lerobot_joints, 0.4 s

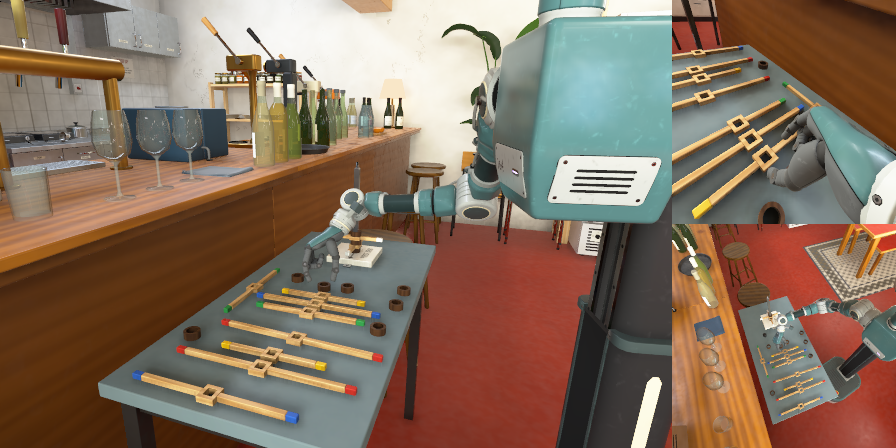R joints -7 48 9 79 91 -64 -36, 433 -392 784, -10 41 -91, 96 29 3, 31, tips 15 15 125, 15 78 125, 7 44 74, -10 40 66, -21 39 59. Torso joints 733. Base. Camera 264 592 1215, 13 -95 -28, -99 -13 1
{"j1.pos": -6.7, "j2.pos": 48.0, "j3.pos": 9.0, "j4.pos": 79.2, "j5.pos": 91.3, "j6.pos": -63.6, "j7.pos": -36.1, "grip.pos": 32, "thumb_x.pos": 15.3, "thumb_y.pos": 15.1, "thumb_z.pos": 124.6, "index_x.pos": 15.5, "index_y.pos": 78.1, "index_z.pos": 125.4, "middle_x.pos": 6.5, "middle_y.pos": 43.8, "middle_z.pos": 74.1, "ring_x.pos": -10.0, "ring_y.pos": 40.1, "ring_z.pos": 65.7, "little_x.pos": -21.4, "little_y.pos": 39.2, "little_z.pos": 59.3, "t1.pos": 732.7, "forward.pos": 0.0, "left.pos": 0.0, "turn_left.pos": 0.0}

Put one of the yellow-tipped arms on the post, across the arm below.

{"j1.pos": -7.7, "j2.pos": 45.3, "j3.pos": 7.7, "j4.pos": 79.3, "j5.pos": 89.7, "j6.pos": -61.1, "j7.pos": -37.2, "grip.pos": 30, "thumb_x.pos": 15.2, "thumb_y.pos": 18.1, "thumb_z.pos": 124.6, "index_x.pos": 15.5, "index_y.pos": 75.7, "index_z.pos": 125.4, "middle_x.pos": 6.6, "middle_y.pos": 43.8, "middle_z.pos": 74.2, "ring_x.pos": -10.1, "ring_y.pos": 40.1, "ring_z.pos": 65.6, "little_x.pos": -21.1, "little_y.pos": 39.2, "little_z.pos": 59.2, "t1.pos": 732.7, "forward.pos": -0.1, "left.pos": 0.0, "turn_left.pos": 0.0}
